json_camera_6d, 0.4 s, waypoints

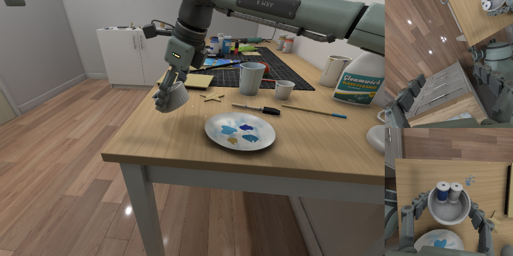R -59 -79 488, -32 65 69, 36 -59 72, 83. L -334 -206 313, 0 83 55, 91 23 -35, 116. Camera 277, 0 -83 -55
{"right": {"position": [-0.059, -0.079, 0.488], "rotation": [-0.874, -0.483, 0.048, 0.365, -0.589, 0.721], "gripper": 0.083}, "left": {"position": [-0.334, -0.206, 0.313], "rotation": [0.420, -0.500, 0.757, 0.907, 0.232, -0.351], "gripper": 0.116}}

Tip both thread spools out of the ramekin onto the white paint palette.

{"right": {"position": [0.005, -0.077, 0.478], "rotation": [-0.982, -0.184, 0.047, 0.155, -0.633, 0.759], "gripper": 0.069}, "left": {"position": [-0.334, -0.206, 0.313], "rotation": [0.421, -0.501, 0.757, 0.907, 0.231, -0.351], "gripper": 0.116}}
